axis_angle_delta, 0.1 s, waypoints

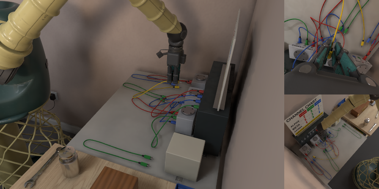R 792 -230 171, 1 0 -100, 60 80 1, 13. Base. Camera 401 -1113 709, 21 81 -55, 97 -26 0

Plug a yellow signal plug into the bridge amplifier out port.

position: -3.9 -9.5 0.8; rotation: -0.40 0.91 -0.10 0.5; gripper: 0.0
base: 0.0 0.0 0.0
